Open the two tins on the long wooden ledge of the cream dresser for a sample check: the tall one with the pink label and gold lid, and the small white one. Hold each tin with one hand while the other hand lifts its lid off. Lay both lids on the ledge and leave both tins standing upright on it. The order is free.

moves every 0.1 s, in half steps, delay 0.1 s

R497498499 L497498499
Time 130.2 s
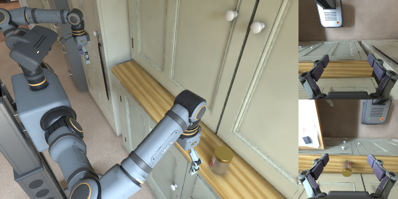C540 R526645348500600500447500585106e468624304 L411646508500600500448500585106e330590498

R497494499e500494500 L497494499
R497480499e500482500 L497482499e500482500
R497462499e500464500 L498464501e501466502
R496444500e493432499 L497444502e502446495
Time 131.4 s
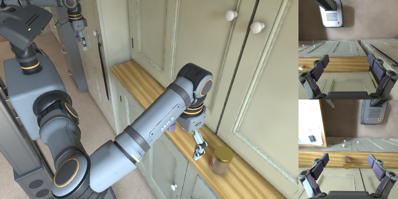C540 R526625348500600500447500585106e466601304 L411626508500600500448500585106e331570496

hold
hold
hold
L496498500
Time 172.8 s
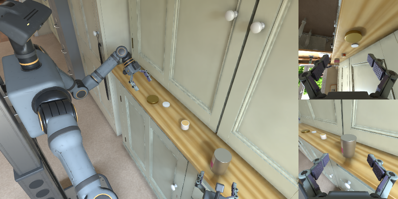C540 R566686353538525589592500461105e468644309 L493683496555571456562500579105e400681484

hold
hold
hold
hold
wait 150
done
